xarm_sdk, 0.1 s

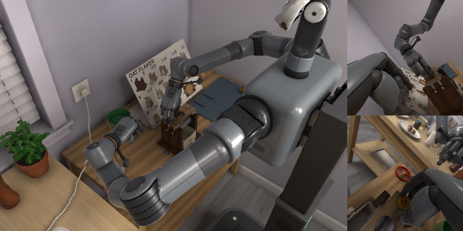R 456 62 190, 1 -2 -100, -28 96 -2, 30, tips 17 23 123, 26 70 124, 6 70 125, -13 40 66. L 460 240 245, 16 -65 -74, -18 72 -67, 0, tips 23 -44 80, 24 -48 124, 6 -44 75, -13 -40 67. Base. Camera -180 725 1090, 50 -52 -69, -72 -69 0
right.set_servo_cartesian([456.3, 62.1, 189.5, -178.9, 0.1, -163.6])
right.set_gripper_position(270)
right.move_thumb(16.7, 23.3, 123.4)
right.move_index(25.6, 70.1, 124.3)
right.move_middle(5.6, 70.3, 124.6)
right.move_ring(-13.1, 40.1, 66.2)
left.set_servo_cartesian([459.7, 240.3, 245.2, -138.0, -0.2, -165.9])
left.set_gripper_position(0)
left.move_thumb(23.3, -44.2, 80.3)
left.move_index(23.5, -47.8, 124.0)
left.move_middle(5.6, -43.9, 74.8)
left.move_ring(-13.1, -40.3, 66.8)
base.move(0.0, 0.0, 0.0)

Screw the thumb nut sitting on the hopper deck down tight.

right.set_servo_cartesian([456.3, 63.9, 191.4, -179.9, -0.1, -136.1])
right.set_gripper_position(268)
right.move_thumb(16.5, 23.1, 123.5)
right.move_index(25.6, 70.2, 124.3)
right.move_middle(5.6, 69.6, 124.6)
right.move_ring(-13.3, 40.4, 65.9)
left.set_servo_cartesian([459.2, 241.2, 245.1, -137.9, -0.2, -166.0])
left.move_thumb(23.3, -44.7, 80.0)
left.move_index(23.6, -46.9, 123.8)
left.move_middle(5.6, -43.3, 75.1)
left.move_ring(-13.0, -39.8, 66.3)
